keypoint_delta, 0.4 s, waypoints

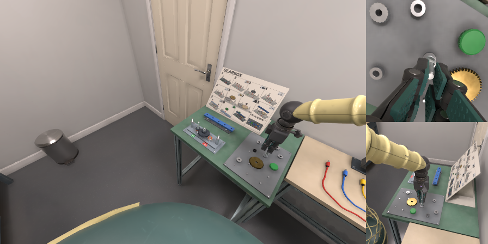R 426 570 417, 0 100 1, -55 1 -84, 8. Camera 641, 0 69 73, 100 0 0

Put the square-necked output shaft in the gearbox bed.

R470454512496500493504500507
